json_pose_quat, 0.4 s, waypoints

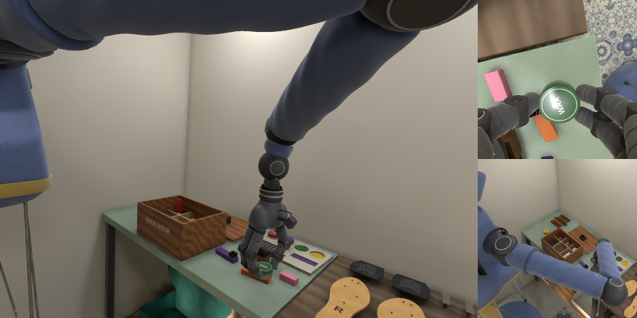R 522 -507 77, 0 0 -100, -93 37 0, 40, tips 0 -31 176, 15 31 178, -15 32 178. Base. Camera -38 -796 421, 81 57 -11, 58 -81 7
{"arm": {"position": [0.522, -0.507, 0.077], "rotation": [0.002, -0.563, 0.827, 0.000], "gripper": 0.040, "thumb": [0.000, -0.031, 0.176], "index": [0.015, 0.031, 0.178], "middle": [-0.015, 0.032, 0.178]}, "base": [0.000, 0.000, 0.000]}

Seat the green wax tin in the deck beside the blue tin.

{"arm": {"position": [0.679, -0.501, 0.113], "rotation": [-0.004, -0.683, 0.731, 0.003], "gripper": 0.026, "thumb": [0.000, -0.022, 0.174], "index": [0.015, 0.026, 0.176], "middle": [-0.015, 0.024, 0.177]}, "base": [0.000, 0.000, -0.001]}
